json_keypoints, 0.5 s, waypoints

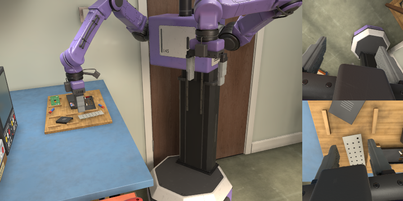R 578 -207 66, 0 0 -100, -46 -89 0, 55. L 488 326 250, 0 0 -100, 0 -100 0, 94. Camera 1266 699 526, -74 -56 -38, -59 80 -4
{"right": {"points": [578.0, -206.9, 185.7, 595.1, -173.6, 65.6, 560.4, -240.1, 65.7]}, "left": {"points": [488.4, 326.4, 370.1, 488.4, 269.5, 250.1, 488.3, 383.5, 250.1]}}

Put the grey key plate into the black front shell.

{"right": {"points": [577.4, -205.5, 148.3, 595.3, -173.0, 28.2, 560.6, -239.4, 28.4]}, "left": {"points": [488.3, 326.6, 370.0, 488.4, 269.6, 250.0, 488.2, 383.6, 250.1]}}
